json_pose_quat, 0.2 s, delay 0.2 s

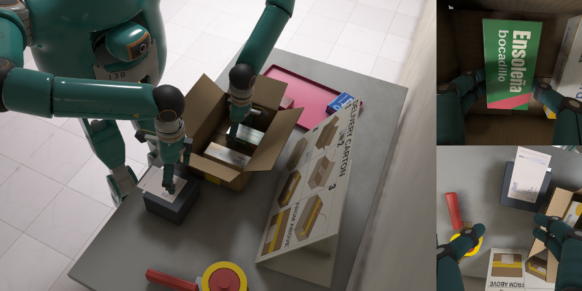R 501 -92 212, 0 0 -100, -64 77 1, 69, tips 0 -44 145, 12 42 147, -12 42 147. L 381 214 32, 0 1 -100, 42 -91 -1, 52, tips 0 34 145, 12 -34 147, -12 -35 146. Base. Camera 995 -357 993, -50 39 -77, 62 78 0
{"right": {"position": [0.501, -0.092, 0.212], "rotation": [0.001, 0.338, -0.941, -0.003], "gripper": 0.069, "thumb": [0.000, -0.044, 0.145], "index": [0.012, 0.042, 0.147], "middle": [-0.012, 0.042, 0.147]}, "left": {"position": [0.381, 0.214, 0.032], "rotation": [0.005, -0.977, -0.215, 0.001], "gripper": 0.052, "thumb": [0.000, 0.034, 0.145], "index": [0.012, -0.034, 0.147], "middle": [-0.012, -0.035, 0.146]}, "base": [0.000, 0.000, 0.000]}

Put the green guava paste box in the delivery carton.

{"right": {"position": [0.500, -0.092, 0.212], "gripper": 0.070, "index": [0.012, 0.043, 0.147], "middle": [-0.012, 0.043, 0.147]}, "left": {"position": [0.381, 0.212, 0.047], "gripper": 0.055, "thumb": [0.000, 0.037, 0.145], "index": [0.012, -0.037, 0.147], "middle": [-0.012, -0.037, 0.146]}}
